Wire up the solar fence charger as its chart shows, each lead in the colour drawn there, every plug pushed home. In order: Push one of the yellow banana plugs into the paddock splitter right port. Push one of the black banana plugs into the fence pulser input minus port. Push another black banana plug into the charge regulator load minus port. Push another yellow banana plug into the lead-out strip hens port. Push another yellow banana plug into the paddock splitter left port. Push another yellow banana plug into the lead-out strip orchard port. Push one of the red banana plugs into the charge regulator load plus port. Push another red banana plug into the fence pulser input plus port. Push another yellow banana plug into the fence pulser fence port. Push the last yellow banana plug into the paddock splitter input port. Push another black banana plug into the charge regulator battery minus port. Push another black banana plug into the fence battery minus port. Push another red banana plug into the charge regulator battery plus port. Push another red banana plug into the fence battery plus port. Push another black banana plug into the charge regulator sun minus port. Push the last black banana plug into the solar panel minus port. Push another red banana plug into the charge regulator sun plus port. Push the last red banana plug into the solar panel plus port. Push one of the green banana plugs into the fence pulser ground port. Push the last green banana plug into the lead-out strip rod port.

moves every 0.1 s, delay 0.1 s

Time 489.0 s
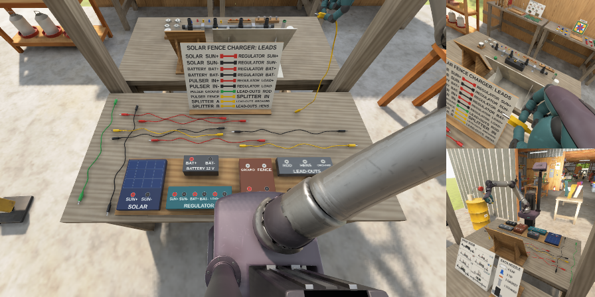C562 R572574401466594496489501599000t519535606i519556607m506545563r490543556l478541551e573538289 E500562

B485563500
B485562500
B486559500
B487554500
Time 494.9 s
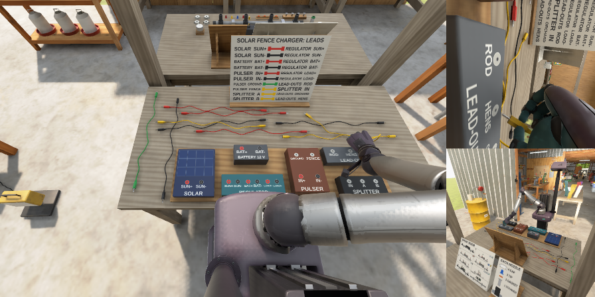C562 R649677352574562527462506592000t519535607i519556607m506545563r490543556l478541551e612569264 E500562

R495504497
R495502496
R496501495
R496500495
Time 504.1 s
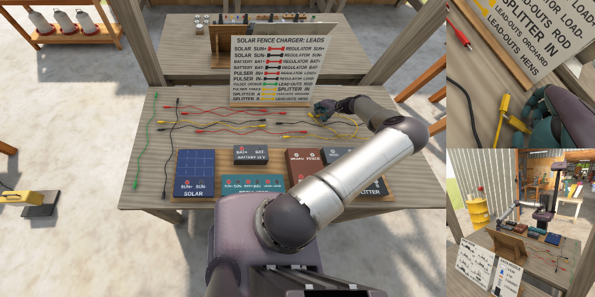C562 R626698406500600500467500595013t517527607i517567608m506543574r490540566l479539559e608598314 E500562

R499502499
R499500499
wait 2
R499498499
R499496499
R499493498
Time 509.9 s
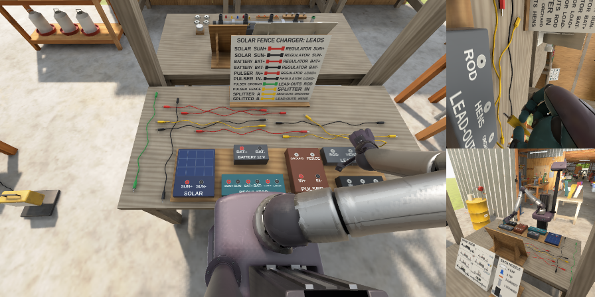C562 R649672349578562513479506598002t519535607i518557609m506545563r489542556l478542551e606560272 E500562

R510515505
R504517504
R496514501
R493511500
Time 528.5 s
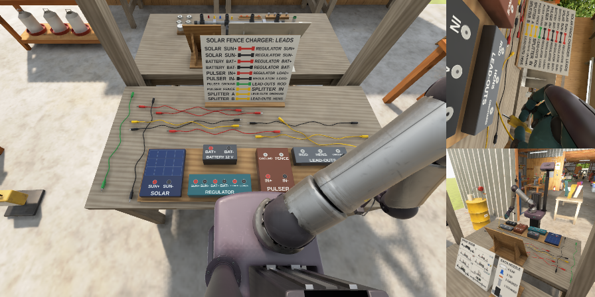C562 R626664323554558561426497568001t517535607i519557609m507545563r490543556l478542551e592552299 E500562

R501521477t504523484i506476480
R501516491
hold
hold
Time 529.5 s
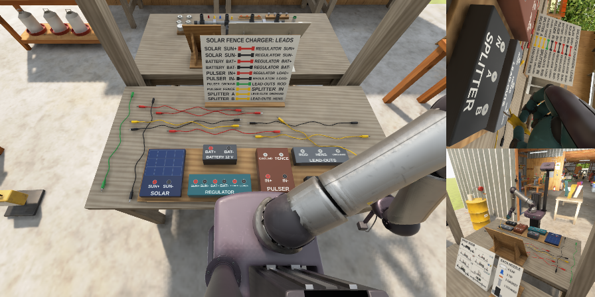C562 R626670317553558562424500565001t519535607i518557608m507545563r490543556l478542551e598558299 E500562

R504518505
R502518504499499499500
R500514502
R499510501
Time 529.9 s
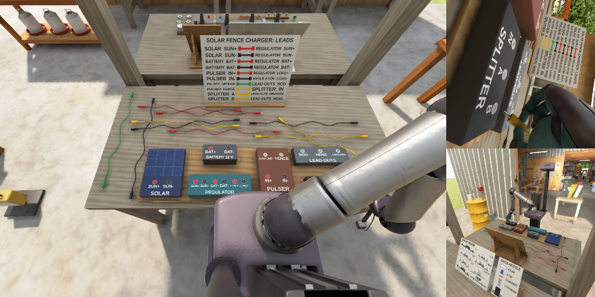C562 R627676319553558562423502564001t519535607i518557608m507545563r490543556l478542551e600563300 E500562

R499506500
R499504499
hold
R499501499
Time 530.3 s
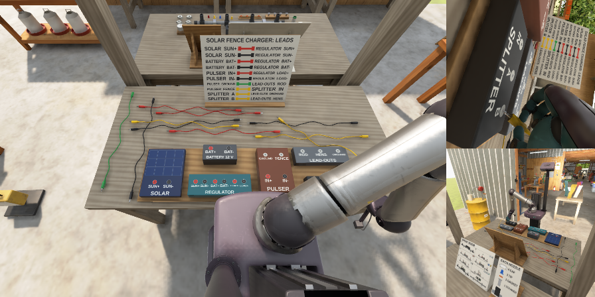C562 R627678319553558562423503564001t519535607i518557608m507545563r490543556l478542551e601564300 E500562

hold
hold
R499500499
R499501497
R499501496
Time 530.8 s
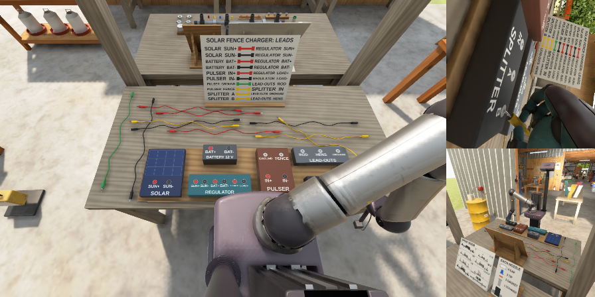C562 R627678319553558562423503564001t519535607i518557608m507545563r490543556l478542551e602564300 E500562

R498501494
R498500494
R498500494
R496500493
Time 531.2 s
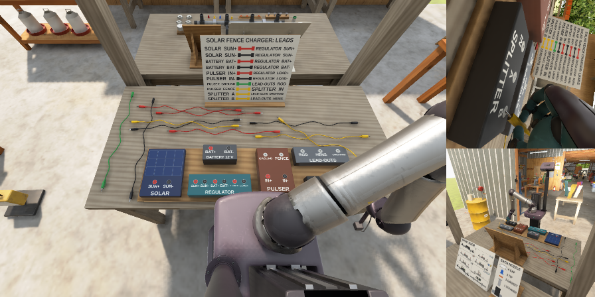C562 R627678318553558562423502564001t519535607i518557609m507545563r490543556l478542551e602565300 E500562

R494500491t501523484i506476479
R492500490
R491501491
R490502491
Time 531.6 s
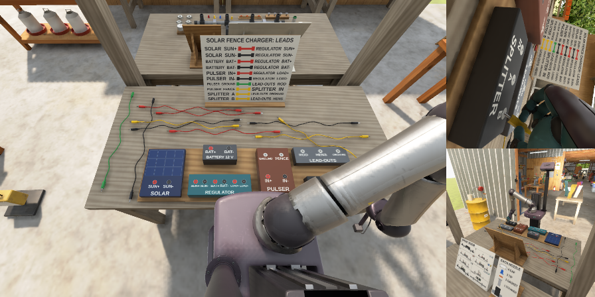C562 R625678316553558562423502564001t518535607i518557609m507545563r490543556l478542551e602564299 E500562

R491503492
hold
R496502497
hold
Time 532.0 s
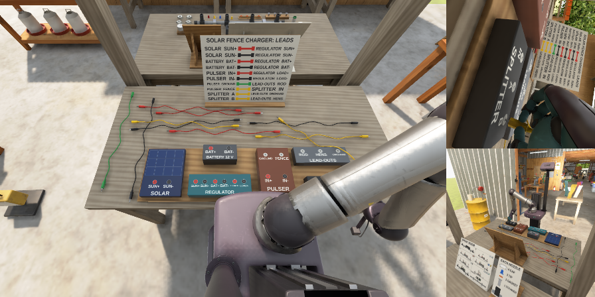C562 R623678314553558562423503564001t518535607i519557608m507545563r490543556l478542551e603565298 E500562

hold
hold
hold
R498501498
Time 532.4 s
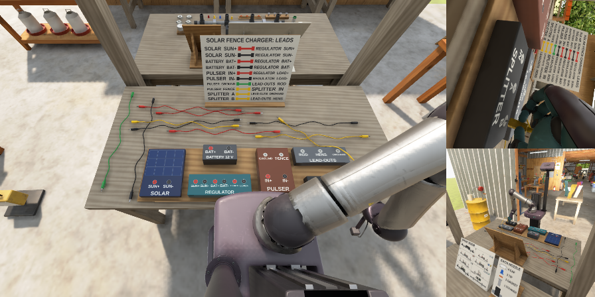C562 R623678314553558562423503564001t517535607i519557608m507545563r490543556l478542551e603565298 E500562

R499502499
R500503500
R501505501
R501506500
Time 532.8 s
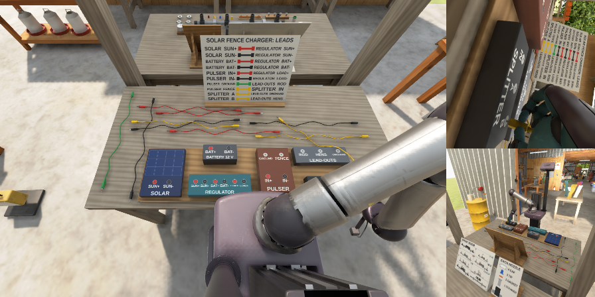C562 R623679314553558562423502564001t517535607i519557608m507545563r490543556l478542551e603565299 E500562

R500508500
R500508499
R501508499
R501507500
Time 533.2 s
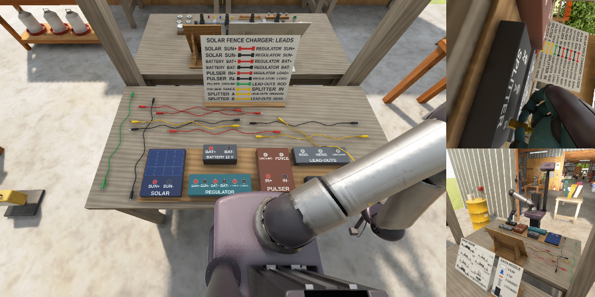C562 R623680314553558562423502563001t517535607i519557608m507545563r490543556l478542551e604567299 E500562

hold
hold
Rt505525483i505477483
hold
hold
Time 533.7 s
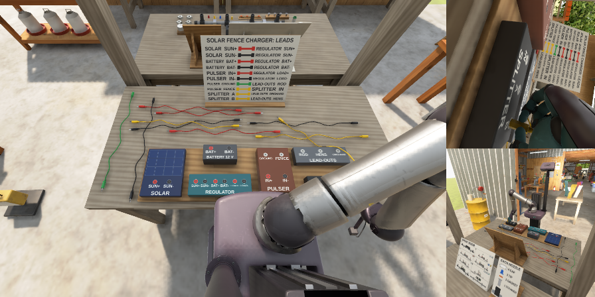C562 R623680314553558562423502564001t516535607i519557608m507545563r490543556l478542551e605567299 E500562

R502504500t503514492i503487492
R502502500t500499500i500499500
R502500501t500498500i500502500
R502498501t501495501i500504500
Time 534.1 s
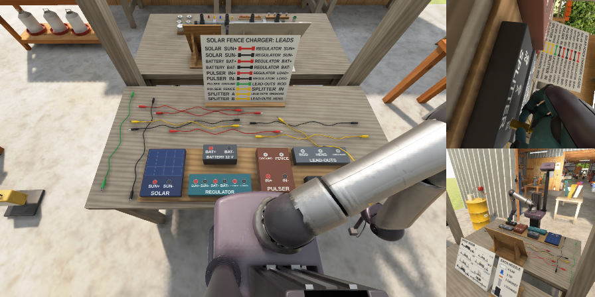C562 R623681314553558562423502564003t515534606i518558608m507545563r490543556l478542551e604567299 E500562

Rt500490501i499510499m500499503r500499502l500499501
R500497501t501493501i499510500m500499506r500497503l500500503
Rt501497499i499505500m500500506r500499505l500499503
Rt501501499m500500506r500499504l501497504
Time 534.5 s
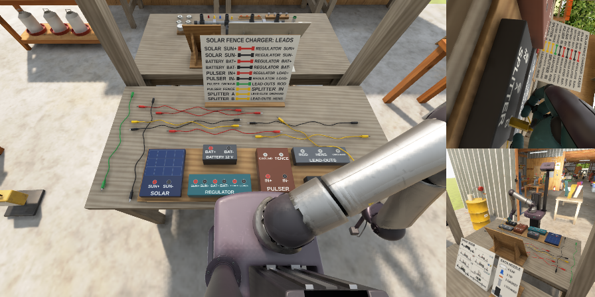C562 R623680314553558562423503564016t516525607i517568608m507544568r490541559l478541554e604566299 E500562

Ri500499500m500500506l501498505
Rr500500502
Rr500500502
Rl500500502
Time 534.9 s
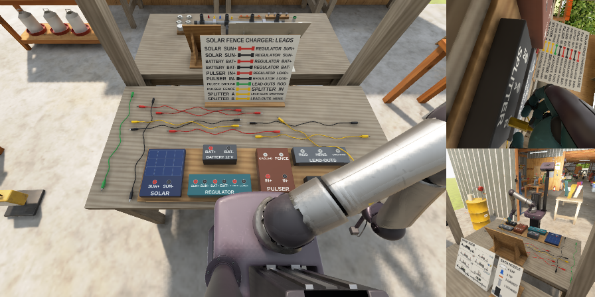C562 R623680315553558562423503564014t517527606i517567608m507544574r490541563l479539559e604566299 E500562

Rr500500502
Rr500500502
hold
Rr500500502
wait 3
R496494495i500499500
R492487491
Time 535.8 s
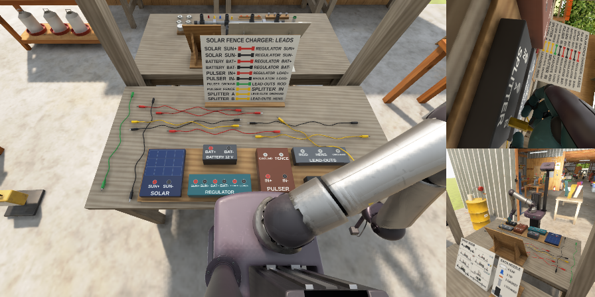C562 R623680315553558562423503564014t517527606i517567608m507544574r490541566l478539560e604566299 E500562

R491476488
R491465490
R493448494498505502500
R491437503496511504500
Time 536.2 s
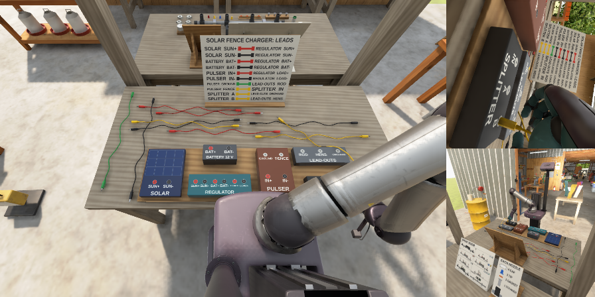C562 R621671311553558562423503564013t517527606i517566608m507544574r490541566l478539560e597556297 E500562

R484441524494517506500
R475454546493522508500
R468471563492527511500
R465482569492532514500
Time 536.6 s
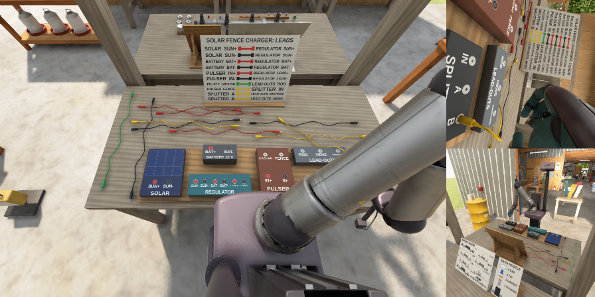C562 R616653320560566546437503578013t517527606i517566608m507544574r490541566l478539560e567535296 E500562

R465490568493536516500
R466494565494538518500
R468496562496539519500
R470497560498539520500
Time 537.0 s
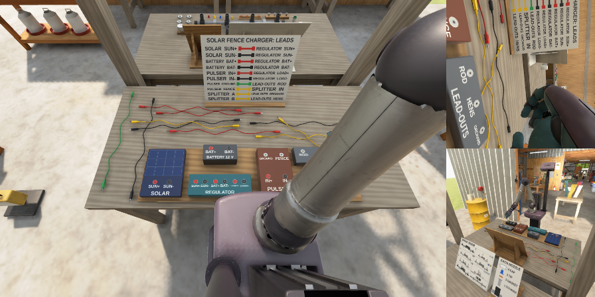C562 R606650342558580514474502597013t517527606i517566608m507544574r490541566l478539560e547528293 E500562

R471499558500539521500
R472501558502538521500
R472504558504538520500
R472507560506538519500
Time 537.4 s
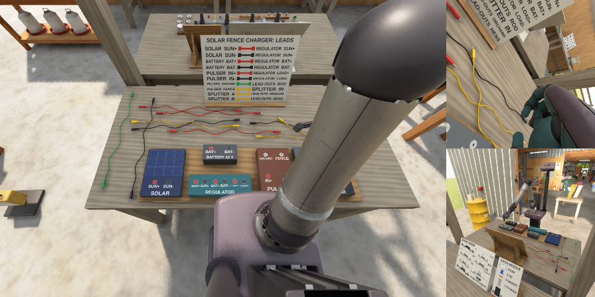C562 R596651361538592492519501598013t517527606i517566608m507544574r490541566l478539560e536531302 E500562

R471515561508538518500
R471525560510537516500
R475541552511533513500
R480555541511529510500
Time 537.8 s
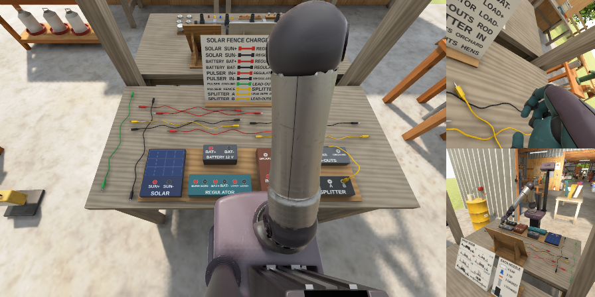C562 R586657381513599489560501580013t517527606i517566608m507544574r490541566l478539560e520544321 E500562

R488562525509523508500
R495561512508518506500
R500548503506513504500
R501533499504508502500
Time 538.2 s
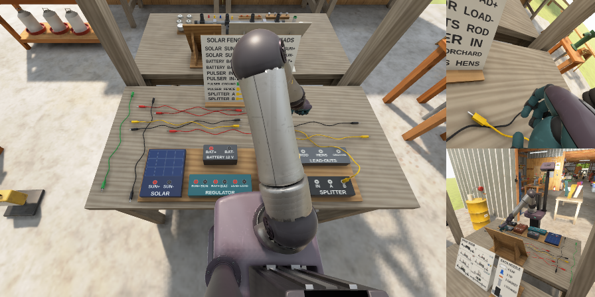C562 R581677390502600497579500561013t517527606i517566608m507544574r490541566l478539560e515561335 E500562

R501517498502504501500
hold
hold
hold
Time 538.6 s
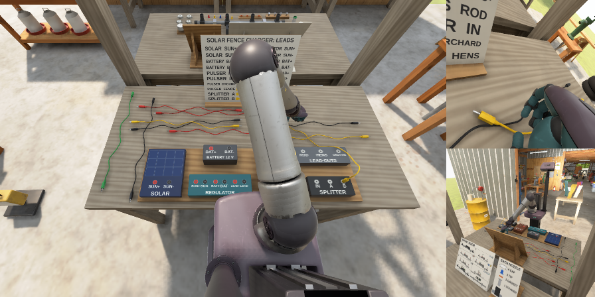C562 R581684390501600500582500557013t517527606i517566608m507544574r490541566l478539560e515564337 E500562

hold
hold
hold
R502499499
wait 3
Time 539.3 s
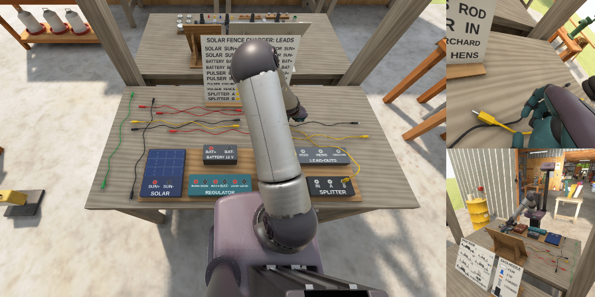C562 R582684390501600499582500557013t517527606i517566608m507544574r490541566l478539560e515564337 E500562

R492499501500496500500
R483500502500491500500
R472500504500482501500
R465500505500473501500
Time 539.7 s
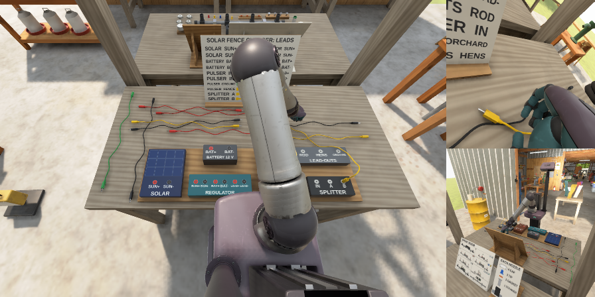C562 R577684391501600499577500564013t517527606i517566608m507544574r490541566l478539560e516562336 E500562

R463499505500466501500
R464499505501462501500
R465499506501460501500
R466498506501460501500
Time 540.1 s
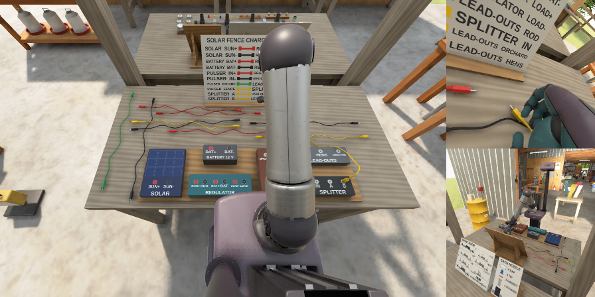C562 R564684393501600499544501590013t517527606i517566608m507544574r490541566l478539560e534554333 E500562

R464498507501462501500
R463498506501467501500
R467498506501475501500
R475499504500484501500
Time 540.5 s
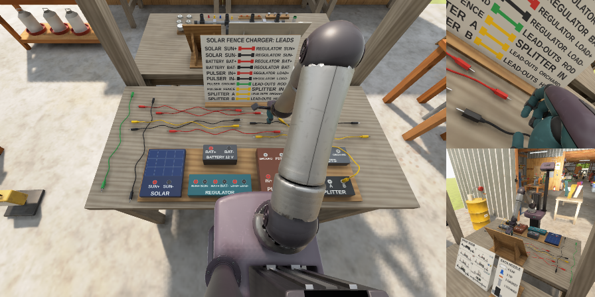C562 R552684396501600500506500600013t517527606i517566608m507544574r490541566l478539560e549552330 E500562

R485499502500492501500
hold
hold
hold
